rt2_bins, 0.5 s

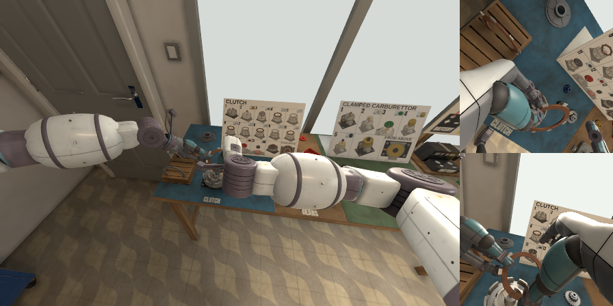R 605 83 191, 39 32 -86, 92 -15 36, 80, tips 21 -10 153, 22 127 154, 9 54 93. L 628 154 152, 0 -91 -41, -44 -37 81, 0, tips 22 -48 152, 31 -65 154, 6 -66 154. Base. Head 6 46. Camera 186 9 645, 69 8 -72, 11 -99 0

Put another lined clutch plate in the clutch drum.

0 135 132 108 128 128 126 82 128 128 128 128 128 128 128 128 128 128 128 128 128 128 128 255 128 128 128 128 128 128 128 128 128 128 128 128 128 128
